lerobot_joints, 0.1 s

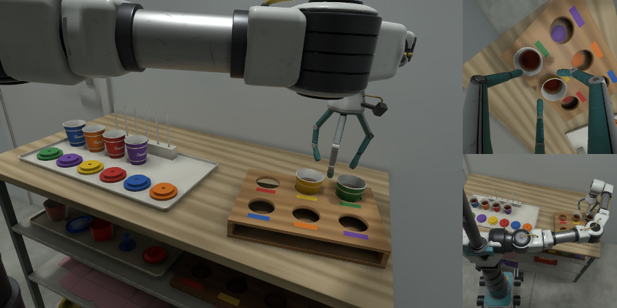R joints 96 85 -98 66 -89 87 52, 441 -676 129, 0 0 -100, -32 95 0, 86, tips 0 -49 199, 43 25 199, -43 25 199. Torso joints 374. Base. Camera -289 -568 478, 88 19 -43, 23 -97 5
{"j1.pos": 95.8, "j2.pos": 85.1, "j3.pos": -97.7, "j4.pos": 65.9, "j5.pos": -88.8, "j6.pos": 86.6, "j7.pos": 52.4, "grip.pos": 49, "thumb_x.pos": 0.0, "thumb_y.pos": -49.2, "thumb_z.pos": 199.1, "index_x.pos": 42.5, "index_y.pos": 24.6, "index_z.pos": 199.5, "middle_x.pos": -42.6, "middle_y.pos": 24.7, "middle_z.pos": 199.3, "t1.pos": 374.0, "forward.pos": 0.0, "left.pos": 0.0, "turn_left.pos": 0.0}

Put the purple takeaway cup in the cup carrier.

{"j1.pos": 95.6, "j2.pos": 85.2, "j3.pos": -96.1, "j4.pos": 77.2, "j5.pos": -89.6, "j6.pos": 88.1, "j7.pos": 63.6, "grip.pos": 49, "thumb_x.pos": 0.0, "thumb_y.pos": -49.4, "thumb_z.pos": 199.1, "index_x.pos": 43.2, "index_y.pos": 24.3, "index_z.pos": 199.5, "middle_x.pos": -43.4, "middle_y.pos": 24.5, "middle_z.pos": 199.2, "t1.pos": 373.9, "forward.pos": -0.1, "left.pos": -0.2, "turn_left.pos": 0.0}
